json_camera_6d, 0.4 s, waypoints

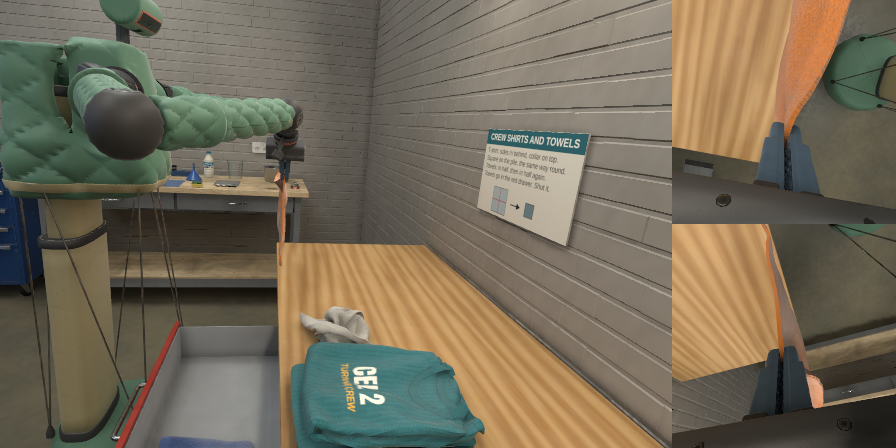R -158 -149 1240, -12 71 69, -99 -6 -11, 3. L -217 -226 1635, -4 100 8, -99 -2 -15, 3. Base. Camera 1387, 7 -97 -24
{"right": {"position": [-0.158, -0.149, 1.240], "rotation": [0.037, 0.702, -0.712, -0.992, -0.058, -0.109], "gripper": 0.003}, "left": {"position": [-0.217, -0.226, 1.635], "rotation": [0.151, 0.085, -0.985, -0.988, -0.025, -0.153], "gripper": 0.003}, "base": [0.000, 0.000, 0.000]}

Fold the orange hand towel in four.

{"right": {"position": [-0.164, -0.140, 1.241], "rotation": [0.088, 0.700, -0.709, -0.987, -0.035, -0.157], "gripper": 0.002}, "left": {"position": [-0.222, -0.230, 1.634], "rotation": [0.151, 0.159, -0.976, -0.987, -0.030, -0.158], "gripper": 0.001}, "base": [0.000, 0.000, 0.000]}
